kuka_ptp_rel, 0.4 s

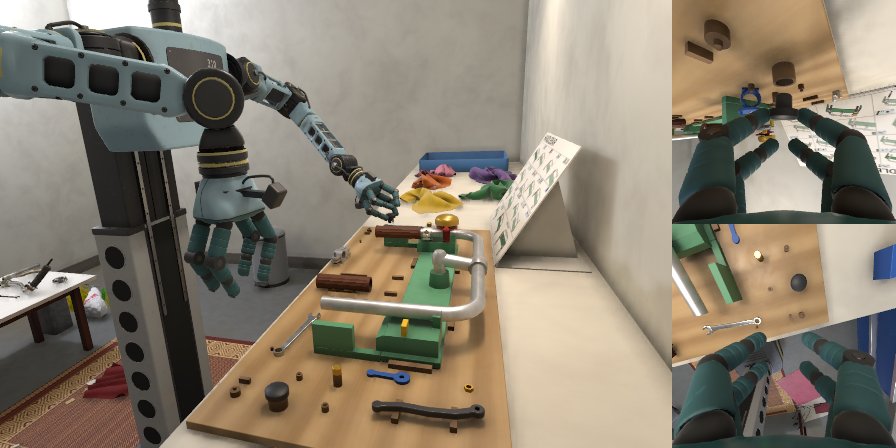R joints 92 85 -106 114 -95 77 -44, 394 -382 163, 0 0 -100, -28 -96 0, 36, tips 19 -26 131, 19 26 131, -19 26 131, -19 -26 131. L joints 12 82 -58 107 -105 -8 73, 468 317 82, 74 -42 -53, 55 83 11, 25, tips 19 20 130, 19 -21 131, -19 -13 128, -19 13 128. Torso joints 749. Base. Camera 679 -823 364, -30 92 -26, 95 30 -6

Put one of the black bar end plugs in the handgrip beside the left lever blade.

L: PTP_REL {A1 20.04, A2 3.31, A3 -19.00, A4 7.90, A5 65.63, A6 -2.68, A7 -78.68}
L: GRIP(9.6)
L: SET_thumb({thumb_x 0.0, thumb_y -4.4, thumb_z -1.5})
L: SET_index({index_x 0.0, index_y 7.6, index_z -3.1})
L: SET_middle({middle_x 0.0, middle_y 7.7, middle_z -2.7})
L: SET_ring({ring_x 0.0, ring_y -6.7, ring_z -2.5})
